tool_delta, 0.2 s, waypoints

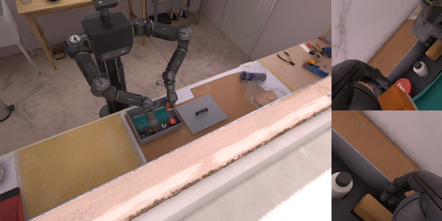R 6 1182 658, 0 100 0, 46 0 -89, 39, tips 13 15 105, 20 64 105, 6 69 106, -9 33 55, -18 33 50. L 105 1101 800, 2 100 -6, -30 6 95, 33, tips 12 -16 105, 19 -61 106, 5 -61 105, -9 -36 47, -18 -35 42. Base. Camera 1248, 6 83 56, 100 -7 0

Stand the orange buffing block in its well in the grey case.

R496499468500500500501t499499500i500501500m500498500r500500500l500500500 L500500500500500500485t501481496i500508498m500509497r500500500l500500500 B500500500
